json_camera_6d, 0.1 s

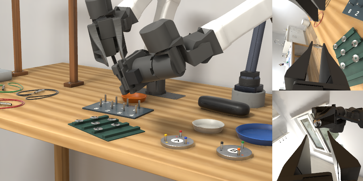R -54 -77 1178, 22 36 -91, 96 -26 13, 40. L -36 -53 1106, -77 12 63, 35 90 25, 21. Camera 350, 2 -97 -22
{"right": {"position": [-0.054, -0.077, 1.178], "rotation": [0.188, 0.898, 0.398, 0.958, -0.258, 0.129], "gripper": 0.040}, "left": {"position": [-0.036, -0.053, 1.106], "rotation": [0.540, -0.416, 0.732, 0.349, 0.902, 0.255], "gripper": 0.021}}

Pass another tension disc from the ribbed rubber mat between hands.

{"right": {"position": [-0.050, -0.082, 1.167], "rotation": [0.201, 0.919, 0.339, 0.952, -0.265, 0.151], "gripper": 0.040}, "left": {"position": [-0.039, -0.064, 1.110], "rotation": [0.545, -0.456, 0.703, 0.322, 0.888, 0.327], "gripper": 0.019}}
